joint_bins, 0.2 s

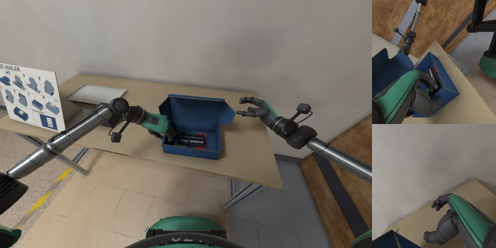R joints 8 68 -23 108 36 4 107, 546 -237 968, 41 89 -19, 91 -41 4, 63, tips 14 8 125, 24 86 126, 6 86 126, -10 41 66, -22 40 59. L joints 43 48 -46 106 89 -66 -65, 448 95 875, 19 -13 -97, 16 98 -10, 23, tips 16 -29 123, 23 -67 125, 6 -67 124, -10 -40 65, -22 -39 59. Torso joints 263. Base. Head 0 42. Camera 129 1 1315, 67 1 -74, 1 -100 0

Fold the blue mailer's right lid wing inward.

128 128 128 128 128 128 128 167 128 128 128 128 128 128 128 128 128 128 128 128 128 128 128 124 126 126 124 126 132 122 53 128 125 128 128 131 128 128 131 128 128 128 128 128 128 128 128 128 128 128 128 128
